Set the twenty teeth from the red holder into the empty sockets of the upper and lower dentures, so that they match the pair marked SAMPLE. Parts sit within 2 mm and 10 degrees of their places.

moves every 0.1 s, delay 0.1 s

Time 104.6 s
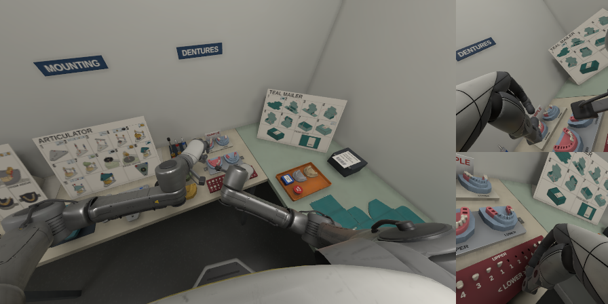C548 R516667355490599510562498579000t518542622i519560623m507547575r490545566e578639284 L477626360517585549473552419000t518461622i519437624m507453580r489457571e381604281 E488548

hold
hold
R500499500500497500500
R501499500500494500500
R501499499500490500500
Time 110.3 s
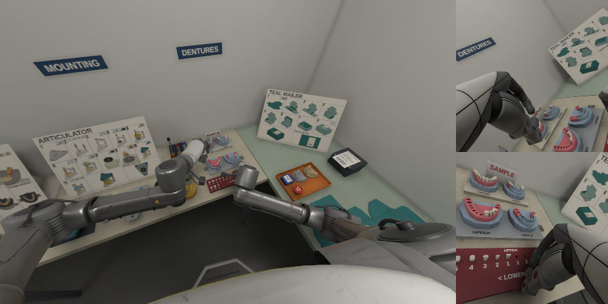C548 R514668356487599505525499597000t518541622i519560623m507547575r490544567e591633287 L477626360517586549472552419000t518461622i519437624m507453580r489457571e381604281 E488548

hold
R500498500
hold
hold
R500501499
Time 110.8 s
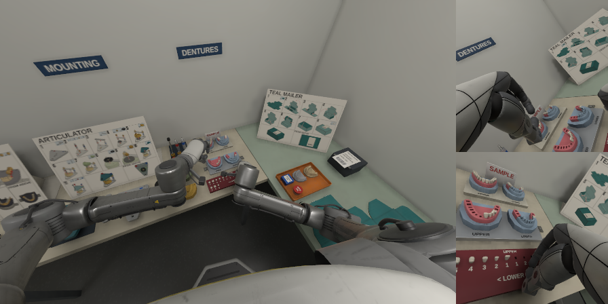C548 R514667356487599505525499597000t518541622i519560623m507547575r490544567e591633287 L477626360517586549472552419000t518461622i519437624m507453580r489457571e381604281 E488548

R500503499
R500503499
Rt500501500
Ri500499500
R500500499t500499500i500501500
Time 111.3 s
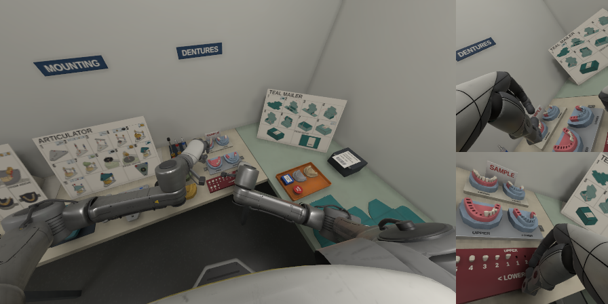C548 R514668356487599505525498597000t518541622i519560623m507547575r490544567e591633287 L477626360517585549472552419000t518461622i519437624m507453580r489457571e380604281 E488548

hold
Rt500498500i500502500
hold
Rt499497500i499503500
Ri499503500m500500502r500500502
